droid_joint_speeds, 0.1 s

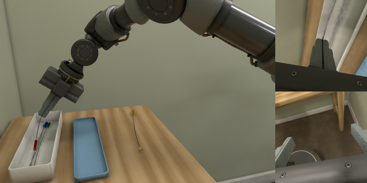R joints 92 34 -56 116 -63 21 -80, 454 -24 232, -2 82 -57, 100 0 -5, 110. L joints -32 129 -10 73 -54 7 -86, 418 839 108, 1 60 -80, -2 -80 -60, 1. Torso joints 547. Camera -212 743 349, 92 -26 -30, -28 -96 0

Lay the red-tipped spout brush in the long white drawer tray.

[0.01, -0.02, -0.01, -0.02, 0.00, -0.01, 0.00, 0.00, -0.22, -0.13, 0.08, -0.46, 0.12, 0.63, -0.31, 1.00, 0.000]
